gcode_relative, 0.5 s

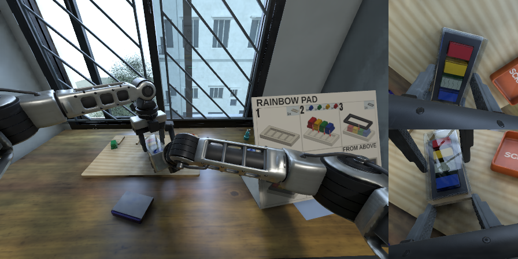R 455 227 36, 44 57 -70, 79 -61 0, 59. L 500 285 63, 0 0 -100, 79 -62 0, 59. Base. Camera 127 24 377, 84 23 -50, 26 -96 0

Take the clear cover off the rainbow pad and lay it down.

T1 G91 G1 X0.0 Y0.0 Z0.0 A0.0 B0.0 C0.0 S49.2
T2 G91 G1 X-0.8 Y1.3 Z17.4 A0.0 B0.0 C0.0 S49.4
